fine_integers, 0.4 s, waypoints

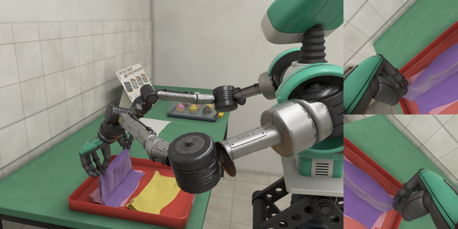R 626 -88 117, -7 1 -100, 99 12 -6, 0, tips 16 31 123, 21 44 123, 5 43 124, -13 47 122, -28 49 109. L 624 113 117, -7 -2 -100, -99 11 7, 0, tips 15 -35 123, 21 -47 125, 4 -44 124, -13 -47 121, -28 -49 109. Base. Camera 190 903 585, 24 -92 -30, -97 -25 2
62560,-8765,11684,-20401,-23098,502,0,1599,3147,12306,2058,4430,12350,510,4316,12382,-1273,4717,12183,-2794,4860,10939,62420,11327,11663,20488,-22904,-520,0,1469,-3485,12275,2148,-4679,12450,415,-4440,12375,-1258,-4686,12148,-2796,-4873,10939,0,0,0

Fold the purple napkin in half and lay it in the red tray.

60254,-8796,11578,-20455,-23193,334,0,1979,6429,10787,1772,2612,11322,496,3593,11938,-1272,4785,12182,-2783,4856,10940,60139,11336,11442,20469,-22894,-549,0,1987,-6716,10671,1784,-2621,11389,522,-3650,11898,-1255,-4757,12115,-2787,-4870,10939,4,-31,-1
